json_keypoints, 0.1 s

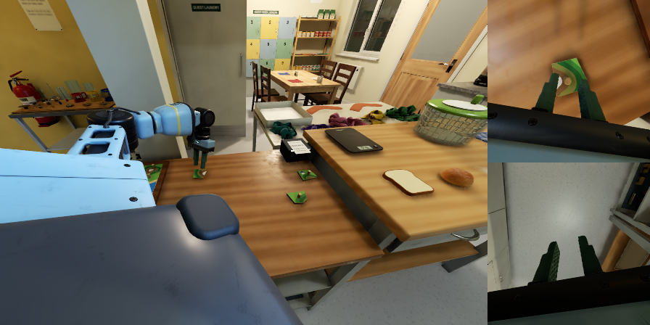R 385 -365 241, 0 0 -100, 0 100 0, 30. L 325 656 59, -31 -15 -94, -43 90 0, 30. Base. Head 56 38. Camera 166 71 514, 45 65 -61, 83 -56 0
{"right": {"points": [384.4, -365.4, 360.6, 384.7, -390.4, 240.6, 384.7, -340.6, 240.6]}, "left": {"points": [362.3, 674.1, 171.7, 314.0, 679.2, 59.1, 335.7, 633.7, 59.0]}, "base": [0.0, 0.0, 0.000], "head": [0.971, 0.661]}

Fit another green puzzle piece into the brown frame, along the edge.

{"left": {"points": [360.9, 673.8, 164.7, 312.7, 678.9, 52.1, 334.3, 633.4, 52.0]}, "head": [0.969, 0.661]}
